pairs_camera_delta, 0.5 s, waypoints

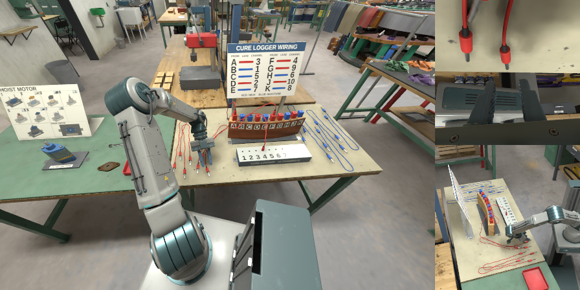R -52 90 765, 21 97 8, 95 -23 21, 28. Base. Head -77 47. Camera 680, 0 -68 -73

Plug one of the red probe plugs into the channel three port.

position x=+0 y=+27 z=+33 rotation rx=-0.2 ry=+0.5 rz=+0.3
